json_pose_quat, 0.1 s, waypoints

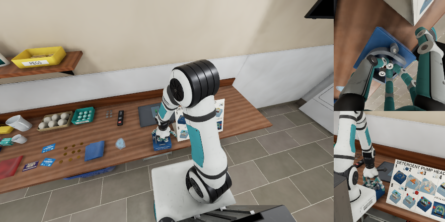R 410 112 97, 0 -1 -100, -95 33 0, 14, tips 0 -15 146, 90 -29 145, 9 12 146, -9 12 146, -90 -29 145. Base. Camera 18 172 881, 63 -14 -76, -21 -98 0
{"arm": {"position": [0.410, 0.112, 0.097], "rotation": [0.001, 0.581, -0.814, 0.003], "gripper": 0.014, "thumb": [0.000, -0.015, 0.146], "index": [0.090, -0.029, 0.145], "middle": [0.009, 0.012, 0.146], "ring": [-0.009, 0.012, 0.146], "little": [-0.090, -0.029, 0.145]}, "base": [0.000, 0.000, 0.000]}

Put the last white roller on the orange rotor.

{"arm": {"position": [0.410, 0.112, 0.098], "gripper": 0.016, "thumb": [0.000, -0.016, 0.146], "index": [0.089, -0.029, 0.145], "middle": [0.009, 0.014, 0.146], "ring": [-0.009, 0.013, 0.146]}}
